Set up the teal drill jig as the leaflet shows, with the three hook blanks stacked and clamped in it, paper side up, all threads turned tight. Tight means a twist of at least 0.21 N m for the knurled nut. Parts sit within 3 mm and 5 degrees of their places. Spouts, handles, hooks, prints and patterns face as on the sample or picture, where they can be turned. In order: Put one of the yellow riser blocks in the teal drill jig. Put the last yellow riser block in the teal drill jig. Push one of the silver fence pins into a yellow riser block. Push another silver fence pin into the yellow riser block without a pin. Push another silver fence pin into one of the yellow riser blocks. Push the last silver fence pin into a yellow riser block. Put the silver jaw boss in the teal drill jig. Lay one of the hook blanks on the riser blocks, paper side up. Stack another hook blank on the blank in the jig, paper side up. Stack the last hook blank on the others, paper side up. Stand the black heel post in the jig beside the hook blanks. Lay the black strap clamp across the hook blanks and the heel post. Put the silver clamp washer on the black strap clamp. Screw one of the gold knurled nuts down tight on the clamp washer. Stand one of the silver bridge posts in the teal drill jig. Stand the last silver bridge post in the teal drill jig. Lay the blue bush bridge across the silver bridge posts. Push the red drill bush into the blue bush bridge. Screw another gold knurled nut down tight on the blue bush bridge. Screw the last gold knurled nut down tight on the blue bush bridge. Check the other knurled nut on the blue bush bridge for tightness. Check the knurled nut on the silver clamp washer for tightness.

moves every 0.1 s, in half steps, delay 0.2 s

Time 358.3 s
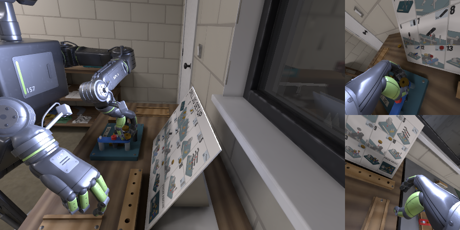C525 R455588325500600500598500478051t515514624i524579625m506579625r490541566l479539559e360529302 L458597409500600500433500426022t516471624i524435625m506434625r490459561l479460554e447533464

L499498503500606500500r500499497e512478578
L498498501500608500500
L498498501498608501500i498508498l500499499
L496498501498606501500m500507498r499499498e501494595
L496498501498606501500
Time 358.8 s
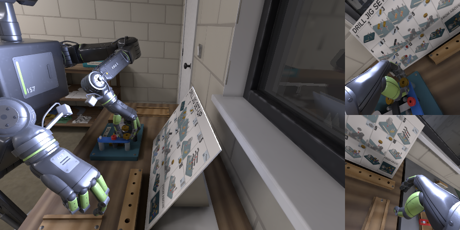C525 R454589325500600500598500478051t515514624i524579625m506579625r490541566l479539559e360530302 L458597409500600501400500504022t516472624i524435625m506434625r490459558l479460552e449528480

L496498501500600500500
L496498501498592501500t500485496i499508498r500499499l500499499e490496556
L496500501498584501500
L496498501498574501500i499507498m500506498
L496498501500566500500t501486496
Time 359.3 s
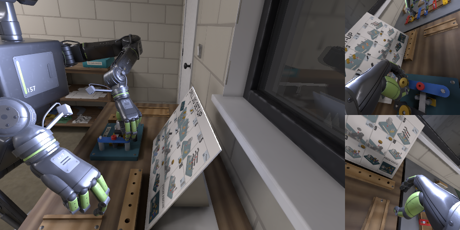C525 R454589325500600500598500478051t515514624i524579625m506579625r490541566l479539559e360529302 L458597409500600501442499582022t516472624i524435626m506434625r490457556l478459551e448526501

L498498501500562500500i499506498
L498500501500562500500t501491498i499504499m500504499e507560508
L498498501497568499500e508594506
L498498501498572501500t500487497e505604490
L498500501500580500500t500485496i499505498m500504498
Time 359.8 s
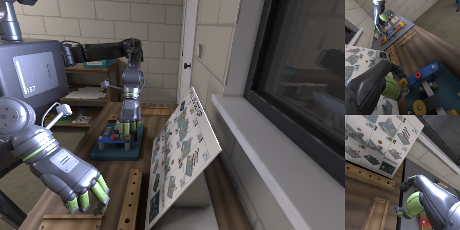C525 R454589325500600500598500478051t515514624i524579625m506579625r490541566l479539559e360529302 L458597409500600501499499600023t516473624i524436625m506435625r490457556l478458551e448530505

L498500501502592499500t500484496i499506498
L496500501502600499500t499486496
L496500501500606500500t499484495i499507498m500505498
L498500501501598502500t499483495i499508498m500506498
L496500501501578502500e499492416
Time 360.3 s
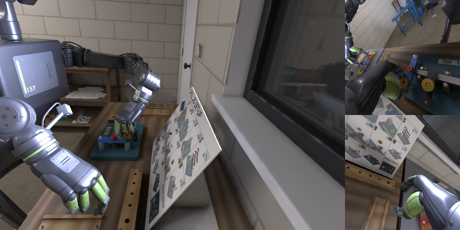C525 R454589325500600500598500478051t515514624i524579625m506579625r490541566l479539559e360529302 L458597409501600500572499569022t517472624i523435625m506435625r490457556l478458551e450548495

L496498501502554499500t499483495
hold
L496498501502508499500
hold
hold
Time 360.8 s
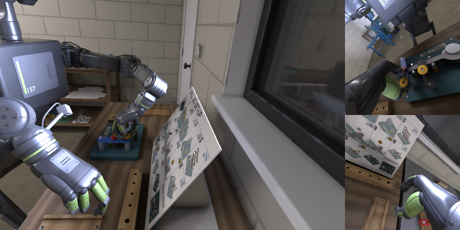C525 R454589325500600500598500478051t515514624i524579625m506579625r490541566l479539559e360529302 L458597409500600500597500525022t517472624i524435625m506435625r490457556l478458551e450547478

L496500501502498499500t499491498i499504499m500503499
Lt500499500i500501500m500501500
L496498501501496497500t500502500i500498500m500498500
L497498503501492497500t500503500i500496500m500496500
L497498503500476500500
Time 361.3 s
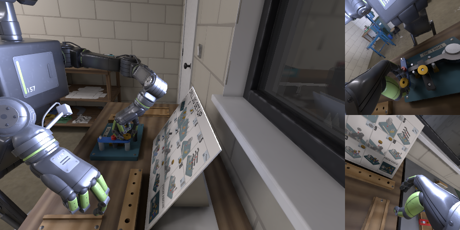C525 R454589325500600500598500478051t515514624i524579625m506579625r490541566l479539559e360529302 L458597409500600500597500526024t517474625i524435625m506435625r490457556l478458551e450547478

L499498504500454500500e503498546
L499496504500428500500
L498496505500406500500
L497496503500398500500t499500500r500501502l500501501e492486594
L497496503499400498500i500499500m500499500r500502506l501502506
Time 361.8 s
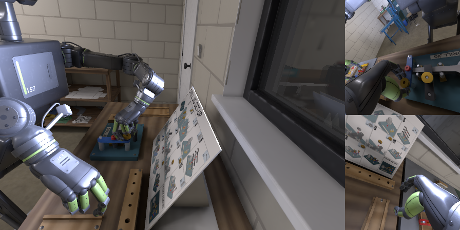C525 R454589325500600500598500478051t515514624i524579625m506579625r490541566l479539559e360529302 L458597409500600501570499571030t517476624i524431625m506431625r490457556l478458551e450547493

L498494501497410499500r500501505l500501504e492452558
L496496499498422501500t499500500r500501503l500501503
L498496501498428501500r500500502l500500502
L498496501498430501500r500500502
L497496503500432500500r500500502l501500502e498480501
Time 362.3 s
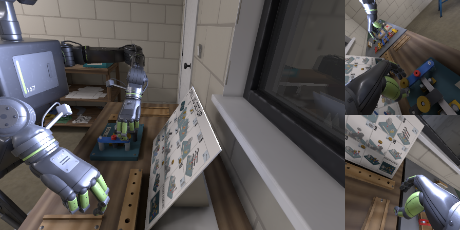C525 R454589325500600500598500478051t515514624i524579625m506579625r490541566l479539559e360529302 L458597409500600501498499600032t516477624i524430625m506430625r490459562l478461556e448536507

L497498503501434502500r500500502
L499498503500426500500r500500502l500500502
L500496500499418498500r500500502l500500502
L500498500500408500500
L500498500500402500500r500501501
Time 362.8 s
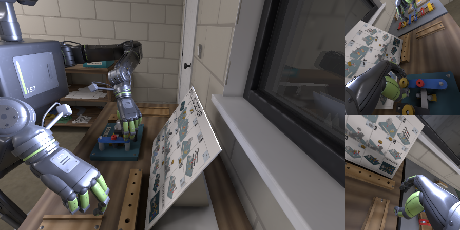C525 R454589325500600500598500478051t515514624i524579625m506579625r490541566l479539559e360529302 L458597409500600501442499582032t515477624i524430625m506430625r490459565l478461559e448533506

L500498500500396500500e510506412
L500498500500394500500
L501500502502392499500e500512401
L499502503502392499500e493514399
L497500503502392499500e485486401
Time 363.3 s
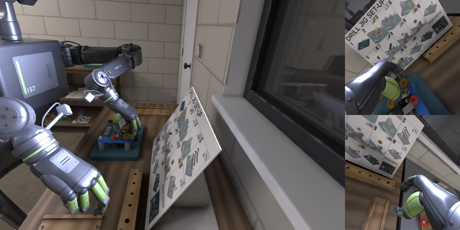C525 R454589325500600500598500478051t515514624i524579625m506579625r490541566l479539559e360529302 L458597409499600499400499503032t515477624i524430625m506430625r490460566l478461560e450535487

L497500503503392501500e478456410
L499500503500400500500
L499498503500422500500e490532457
L498500505500448500500
L498500505500476500500
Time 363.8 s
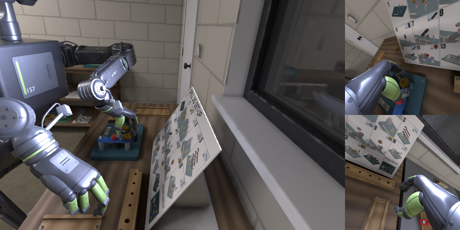C525 R454589325500600500598500478051t515514624i524579625m506579625r490541566l479539559e360529302 L458597408500600499440500420032t515477624i524430625m506430625r490460566l478461560e447532464

hold
L498498501500500500500
hold
hold
Lt500495500i500505500m500504500
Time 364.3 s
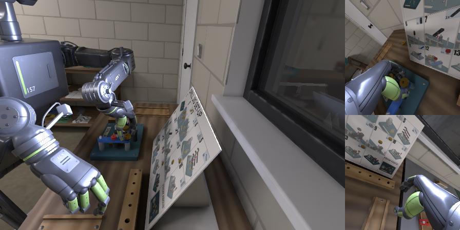C525 R454589325500600500598500478051t515514624i524579625m506579625r490541566l479539559e360529302 L458597409500600500454500411032t515477624i524430625m506430625r490460566l478461560e446537461

hold
Lt500495500i500505500m500504500
Lt500497499i499501499m500501499
Lt500491497i499504498m500503498r500499498l501500498
Lt501485495i499507498m500506497r500500497
L497498503500508500500t501485495i499508498m500507497r500500497l501500497
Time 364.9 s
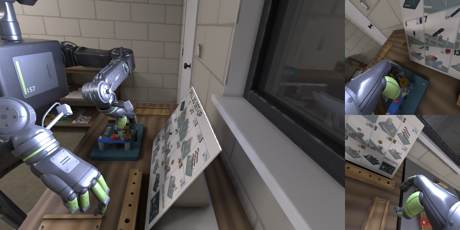C525 R454589325500600500598500478051t515514624i524579625m506579625r490541566l479539559e360529302 L458597409500600500454500411024t516472624i524433625m506432625r490460565l479461559e446537461

L497496503500528500500m500508498r500500497
L499496503500554500500t500486496r500500497l500500498e505468520
L499496503498582501500r500500497l500500498e506446536
L499498503498600501500i499508498r500500497l500500498
L499498503500606500500
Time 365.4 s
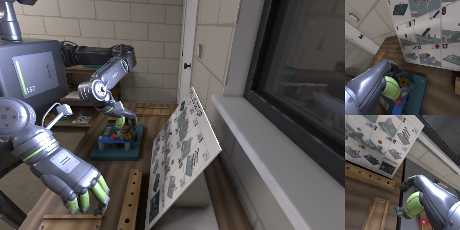C525 R454589325500600500598500478051t515514624i524579625m506579625r490541566l479539559e360529302 L458598409500600500424500435023t516471624i524434625m507433625r490460561l479460555e447531466

L499496503500606500500r500499497l500499498
L499498503500606500500
L497498503498606501500
L496498501498606501500r500499499l500499498e496496594
L496498501500604500500
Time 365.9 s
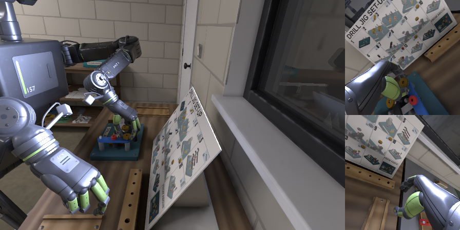C525 R454589325500600500598500478051t515514624i524579625m506579625r490541566l479539559e360529302 L458598409500600501402500518023t516472624i524435625m507434625r490459557l479459553e449527483

L496498501500594500500
L496498501499586503500r499499499
L496498501499576503500e493488528
L498498501498568501500
L498498501497562499500
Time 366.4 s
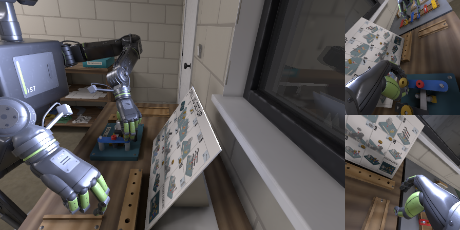C525 R454589325500600500598500478051t515514624i524579625m506579625r490541566l479539559e360529302 L458598409499600501451498587023t515472624i524435625m507434625r490458556l478459551e447526503

L500498500499562498500e506550511
L500498500500566500500e510580503
L498498501498572501500e510592492
L498498501500578500500e507592472
L498500501500590500500
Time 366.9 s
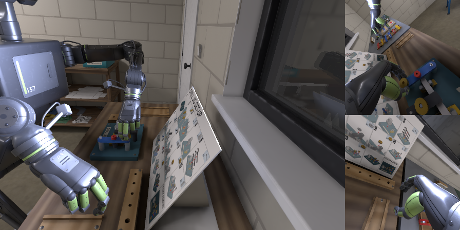C525 R454589325500600500598500478051t515514624i524579625m506579625r490541566l479539559e360529302 L458598409500600501515499599023t516473624i524435625m507435625r490458556l478459551e448538505

L498500501500602500500
L498500501500608500500
L498500501500602500500
L498498501502582499500t498483496i499506499m499505498r500499500e499492411
L496498501502558499500
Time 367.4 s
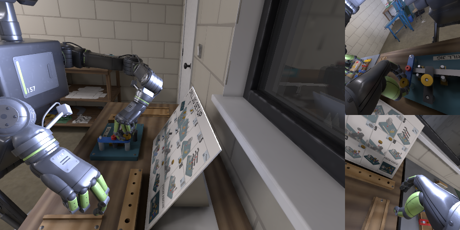C525 R454589325500600500598500478051t515514624i524579625m506579625r490541566l479539559e360529302 L458598409500600499582500557023t517472624i524435625m507435625r490458556l478459551e450549491

L496498501502530499500
hold
Lt497485495
hold
Lt498491498i500504499m500503499
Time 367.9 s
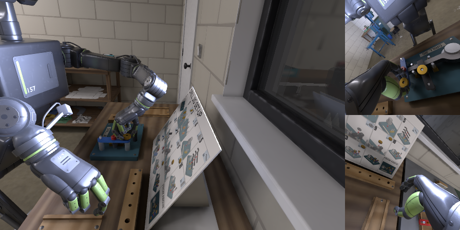C525 R454589325500600500598500478051t515514624i524579625m506579625r490541566l479539559e360529302 L458597409500600499597500525023t517472624i524434625m506434625r490457556l478459551e449548478

Lt500498500i500501500m500501500
L496500501502498499500t501501500i500498500m500499500
L496500501502496499500t500503500i500496500m500496500
L497498503500490500500e503496503
L497496503500472500500m500499500e503498527
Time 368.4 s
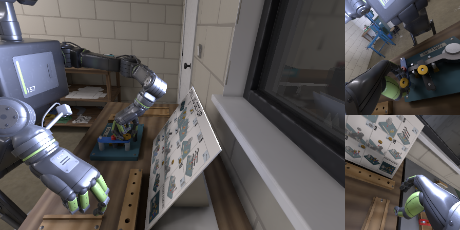C525 R454589325500600500598500478051t515514624i524579625m506579625r490541566l479539559e360529302 L458598409500600500596500526026t517474625i524433626m506433625r490457556l478459551e450548478

L499496504500448500500
L498498505500422500500e502498573
L498496505500404500500t500501500i500499500
L499494503500398500500r500501502l500501501
L498496501500400500500t499500500m500499500r500502503l500500503e491466573
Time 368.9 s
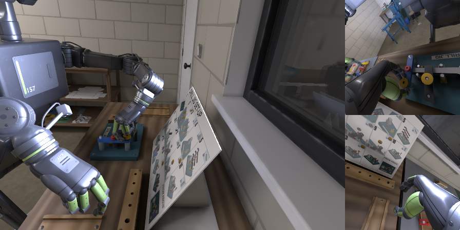C525 R454588325500600500598500478051t515514624i524579625m506579625r490541566l479539559e360529302 L458597409500600501568499574031t517476625i524430626m506431625r490457556l478459551e450546494

L496494501497412499500r500503504l500501503e491448549
L496496501497424499500r500501506l501502506
L498496501498430501500t499500500
L498496501498432501500r500500504l500500503
L497498503500434500500l500500502e499488503
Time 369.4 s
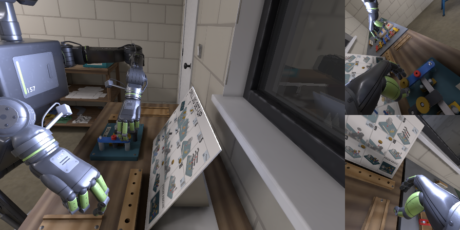C525 R454589325500600500598500478051t515514624i524579625m506579625r490541566l479539559e360529302 L458597409501600501502499600032t516476625i524429626m506430625r490460562l478461556e448537506

L496498501501434502500r500500502e503526497
L499498503500424500500
L501496502499414498500
L500498500500408500500
L499498498500400500500
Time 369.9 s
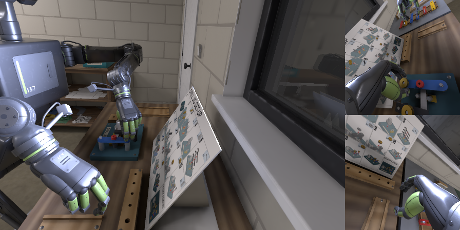C525 R454589325500600500598500478051t515514624i524579625m506579625r490541566l479539559e360529302 L458597409500600501433499575032t515477625i524429626m506430625r490460566l478461559e448537504

L500498500500394500500e510508406
L501500502502394499500
L501500502502394499500e499508399
Re500510500 L497504503502394499500e491482399
L497500503502392499500e483448400
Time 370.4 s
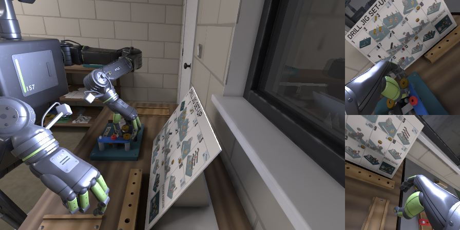C525 R454589325500600500598500478051t515514624i524579625m506579625r490541566l479539559e360529302 L458597409499600499401499489032t515477625i524429626m506430625r490460566l478461559e450540481

L499496503502392499500e477448408
L499496503502404499500e483498436
L499500504500426500500
L499502504501454502500
L499498503500480500500
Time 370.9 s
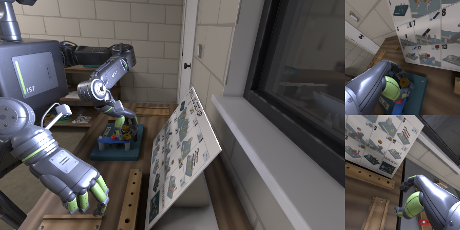C525 R454589325500600500598500478051t515514624i524579625m506579625r490541566l479539559e360529302 L457597408500600500442500419032t515477625i524429626m506430625r490460566l478461559e447534463

hold
hold
hold
Lt500494500i500506500m500504501
hold
